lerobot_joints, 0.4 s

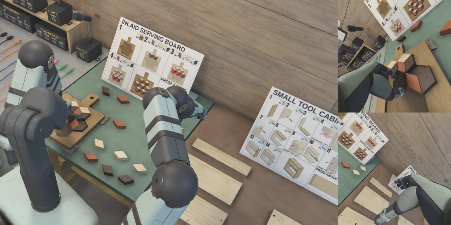R joints 156 11 57 92 63 -27 -11, 504 -62 335, 0 0 -100, 100 0 0, 81, tips 13 -10 103, 18 89 104, 3 90 105, -11 90 102. L joints 148 12 -28 136 3 26 14, 387 412 51, 1 1 -100, -75 -66 -2, 15, tips 13 -20 104, 13 -58 105, 6 -37 53, -9 -35 48. Torso joints 687. Base. Camera -114 -440 1145, 55 40 -73, 67 -73 10
{"right_j1.pos": 155.6, "right_j2.pos": 11.5, "right_j3.pos": 57.2, "right_j4.pos": 92.0, "right_j5.pos": 62.5, "right_j6.pos": -27.1, "right_j7.pos": -11.1, "right_grip.pos": 100, "right_thumb_x.pos": 12.5, "right_thumb_y.pos": -10.3, "right_thumb_z.pos": 103.3, "right_index_x.pos": 17.8, "right_index_y.pos": 89.0, "right_index_z.pos": 104.3, "right_middle_x.pos": 3.3, "right_middle_y.pos": 89.6, "right_middle_z.pos": 105.3, "right_ring_x.pos": -10.6, "right_ring_y.pos": 89.9, "right_ring_z.pos": 102.2, "left_j1.pos": 147.8, "left_j2.pos": 11.6, "left_j3.pos": -27.9, "left_j4.pos": 135.7, "left_j5.pos": 3.2, "left_j6.pos": 26.4, "left_j7.pos": 14.3, "left_grip.pos": 18, "left_thumb_x.pos": 12.6, "left_thumb_y.pos": -20.5, "left_thumb_z.pos": 104.3, "left_index_x.pos": 13.2, "left_index_y.pos": -58.5, "left_index_z.pos": 105.0, "left_middle_x.pos": 5.6, "left_middle_y.pos": -37.3, "left_middle_z.pos": 52.8, "left_ring_x.pos": -8.7, "left_ring_y.pos": -35.3, "left_ring_z.pos": 47.6, "t1.pos": 687.2, "forward.pos": 0.0, "left.pos": 0.0, "turn_left.pos": 0.0}

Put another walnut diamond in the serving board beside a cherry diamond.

{"right_j1.pos": 155.7, "right_j2.pos": 11.5, "right_j3.pos": 57.2, "right_j4.pos": 92.0, "right_j5.pos": 62.5, "right_j6.pos": -27.1, "right_j7.pos": -11.1, "right_grip.pos": 100, "right_thumb_x.pos": 12.5, "right_thumb_y.pos": -10.3, "right_thumb_z.pos": 103.3, "right_index_x.pos": 17.8, "right_index_y.pos": 89.0, "right_index_z.pos": 104.3, "right_middle_x.pos": 3.3, "right_middle_y.pos": 89.6, "right_middle_z.pos": 105.3, "right_ring_x.pos": -10.6, "right_ring_y.pos": 89.9, "right_ring_z.pos": 102.2, "left_j1.pos": 145.4, "left_j2.pos": 12.4, "left_j3.pos": -27.2, "left_j4.pos": 134.8, "left_j5.pos": 3.3, "left_j6.pos": 28.0, "left_j7.pos": 14.8, "left_grip.pos": 0, "left_thumb_x.pos": 13.6, "left_thumb_y.pos": -33.9, "left_thumb_z.pos": 100.8, "left_index_x.pos": 14.7, "left_index_y.pos": -45.6, "left_index_z.pos": 101.4, "left_middle_x.pos": 5.6, "left_middle_y.pos": -36.8, "left_middle_z.pos": 53.4, "left_ring_x.pos": -8.7, "left_ring_y.pos": -35.0, "left_ring_z.pos": 48.3, "t1.pos": 687.2, "forward.pos": 0.0, "left.pos": 0.0, "turn_left.pos": 0.0}
